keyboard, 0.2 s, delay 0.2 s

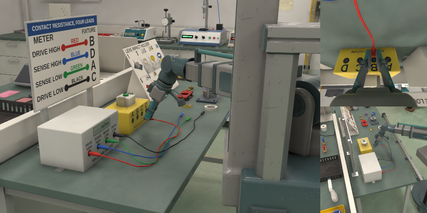R -44 466 1372, -41 90 16, -35 0 -94, 11. Base. Camera 530, 0 30 95, 100 0 0

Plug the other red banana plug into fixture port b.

> a4 w1 x11
